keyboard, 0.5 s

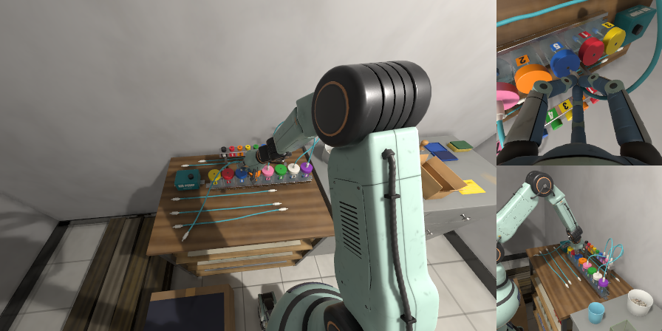R -26 601 501, -51 79 34, -65 -62 45, 5, tips 0 -12 147, 9 2 144, -9 2 144. Base. Head -6 50. Camera 1552, 0 77 64, 100 0 0

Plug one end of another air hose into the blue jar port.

> a2 f10 w4 k1 l1 x5
